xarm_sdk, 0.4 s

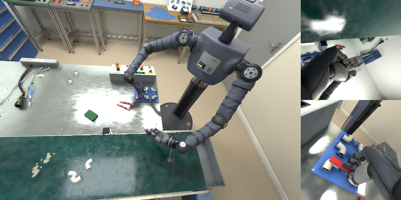R 356 -367 67, 1 0 -100, -73 68 -1, 9, tips 14 33 124, 23 58 126, 2 57 124, -10 43 55, -22 41 51. L 648 -5 267, 22 -91 35, -1 36 93, 0, tips 15 -36 125, 16 -58 126, 7 -44 74, -10 -40 66, -21 -40 59. Base. Camera 899 121 1011, -48 -30 -83, -67 73 13
right.set_servo_cartesian([355.5, -367.3, 66.7, -179.4, 0.3, -132.7])
right.set_gripper_position(82)
right.move_thumb(13.8, 33.1, 123.5)
right.move_index(23.0, 57.6, 125.7)
right.move_middle(1.5, 57.3, 123.9)
right.move_ring(-9.9, 43.3, 55.4)
right.move_little(-21.8, 41.4, 50.7)
left.set_servo_cartesian([647.7, -5.2, 266.6, 69.5, 4.1, 12.2])
left.set_gripper_position(0)
left.move_thumb(14.9, -36.2, 124.9)
left.move_index(16.0, -57.9, 125.8)
left.move_middle(6.6, -43.7, 74.0)
left.move_ring(-9.9, -39.9, 66.0)
left.move_little(-21.1, -39.5, 59.1)
base.move(0.0, 0.0, 0.0)

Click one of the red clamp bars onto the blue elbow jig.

right.set_servo_cartesian([354.7, -368.2, 58.9, -179.4, 0.2, -132.7])
right.set_gripper_position(0)
right.move_thumb(17.9, 71.2, 104.5)
right.move_index(19.3, 34.2, 114.0)
right.move_middle(5.0, 43.4, 117.7)
right.move_ring(-10.1, 43.6, 55.2)
right.move_little(-21.3, 41.4, 50.7)
left.set_servo_cartesian([648.3, -6.0, 266.0, 69.6, 4.2, 12.2])
left.move_thumb(14.9, -36.3, 124.9)
left.move_middle(6.6, -43.8, 74.1)
left.move_ring(-10.0, -39.8, 66.0)
left.move_little(-20.8, -39.5, 59.2)
base.move(-0.1, 0.0, 0.0)
